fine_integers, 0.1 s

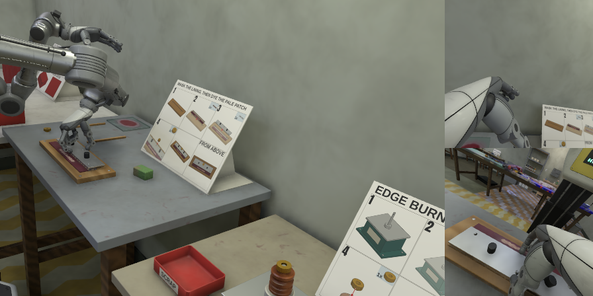R 484 -94 33, 6 -19 -98, -99 -16 -3, 30, tips 14 16 125, 17 77 124, 7 49 67, -11 47 60. L 639 112 346, 41 -73 -55, -91 -31 -26, 104, tips 9 10 133, 25 -112 135, 7 -113 135, -11 -113 131. Camera 199 -1450 558, 51 79 -34, 86 -51 9
48354,-9443,3314,23010,-19692,2550,3023,1377,1632,12537,1690,7698,12385,676,4851,6748,-1078,4652,5983,63917,11233,34625,19305,-15942,12479,10370,877,988,13310,2492,-11247,13484,653,-11253,13532,-1135,-11320,13130

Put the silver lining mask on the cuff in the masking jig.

48285,-9598,3245,23023,-19697,2550,1542,1377,4435,11837,2138,5259,11285,676,4854,6740,-1074,4569,6049,63901,11222,34637,19297,-15952,12493,10370,877,987,13311,2492,-11248,13484,653,-11251,13532,-1135,-11320,13130
